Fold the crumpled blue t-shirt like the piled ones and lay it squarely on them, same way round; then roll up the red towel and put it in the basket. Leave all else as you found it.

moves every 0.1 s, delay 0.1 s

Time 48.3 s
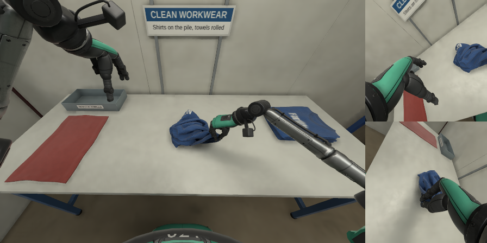C545 R539618341500600499408501540000t512536625i523545624m506550626r490543556l478542551e609575265 L454550336500600499500499400096t515512623i523394624m506394625r490460567l479462562e398557282 E500543

L503507501500504500500t500489501i500514501m500511500e495501495
L505513502500507500500t500489501i501514500m500512500e492499492
L507518503500509500500t500487500i501511500m500512500e491501490
L509523503500512500500t500488500i500511500m500512500e493507489
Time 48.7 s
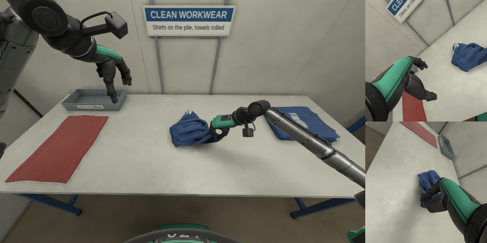C545 R539618341500600499408501540000t512536625i523545624m506550626r490543556l478542551e609575265 L455554337499600499493499400078t515501624i524410625m506406625r490460566l478461560e396557280 E500543

L511526504501514499500t500488500i500506500m500512500
L512528504501514499500t500495500i500505500m500505500
L512528504500514500500t500496500m500504500
L511528504500514500500t500497500i500503500r500500499
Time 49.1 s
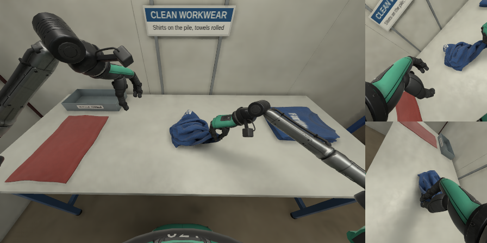C545 R539618341500600499408501540000t512536625i523545624m506550626r490543556l478542551e609575265 L460566339500600499473499404056t515489624i524419625m506417625r490460566l478461560e394561275 E500543

L511528504500515500500t500488499i499506500m500506499r500499498l501499498e502515493
L511528504500515499500t500499500i500501500m500501500r500499500l501500500e504516493
L512528504501515499500i500498500r500500501
L512527505501514500500l500500501
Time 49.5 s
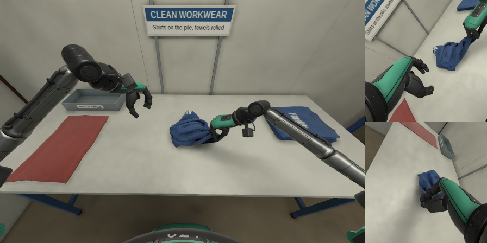C545 R539618341500600499408501540000t512536625i523545624m506550626r490543556l478542551e609575265 L465578341500600499452499412046t515483624i523422625m506421625r490460565l479461559e395568273 E500543

L512528504500514500500
L511528504500514500500
L511528504501514499500
L512529504501515499500
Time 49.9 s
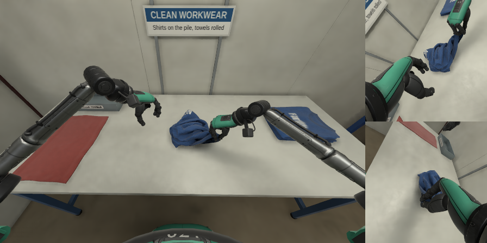C545 R539618341500600499408501540000t512536625i523545624m506550626r490543556l478542551e609575265 L470590343499600500435499424052t515487624i524420625m506420625r490460566l479461560e397572271 E500543

L512528504500515500500
L511528504500514500500
L511528505501514500500
L512529504500515500500
